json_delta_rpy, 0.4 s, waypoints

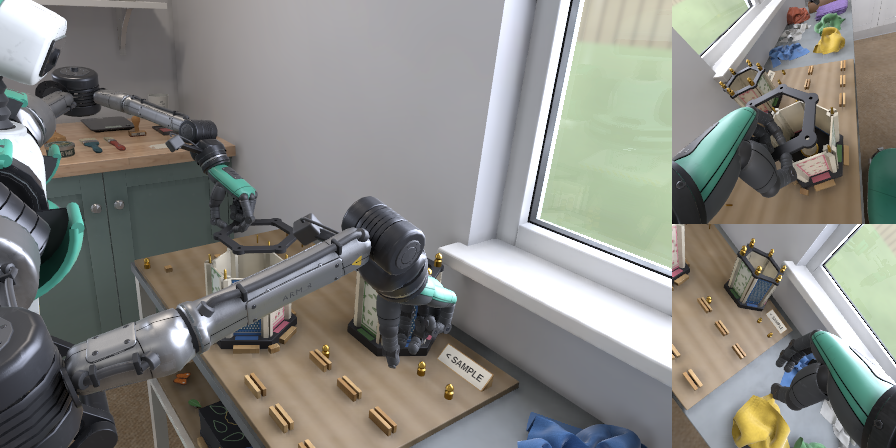R 472 -436 244, 0 -1 -100, 88 47 0, 24, tips 15 27 124, 23 66 125, 6 66 125, -10 41 66, -21 39 60. L 426 87 202, -17 -17 -97, -64 77 -2, 5, tips 18 -32 107, 19 -60 109, 6 -44 69, -10 -40 62, -19 -35 59. Base. Camera 119 -873 637, 46 80 -38, 87 -48 4

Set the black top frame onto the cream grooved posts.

{"right": {"position": {"x": -0.5, "y": 0.7, "z": 0.3}, "thumb": {"thumb_x": -0.1, "thumb_y": -0.2, "thumb_z": 0.0}, "index": {"index_x": -0.4, "index_y": 0.7, "index_z": 0.2}, "middle": {"middle_x": -0.5, "middle_y": -0.3, "middle_z": 0.0}, "ring": {"ring_x": 0.0, "ring_y": 0.3, "ring_z": 0.3}, "little": {"little_x": 0.5, "little_y": 0.0, "little_z": -1.6}}, "left": {"position": {"x": -26.4, "y": -10.6, "z": -8.0}, "rotation": {"roll": -0.6, "pitch": 0.5, "yaw": -4.9}, "grip": 0.00, "thumb": {"thumb_x": 0.7, "thumb_y": -15.3, "thumb_z": -8.8}, "index": {"index_x": 3.0, "index_y": 18.4, "index_z": -11.9}, "middle": {"middle_x": 0.0, "middle_y": 0.0, "middle_z": 1.2}, "ring": {"ring_x": -0.2, "ring_y": -0.2, "ring_z": 0.2}, "little": {"little_x": 1.0, "little_y": -0.1, "little_z": 0.4}}, "base": {"forward": 0.1, "left": -0.2, "turn_left": 0.0}}
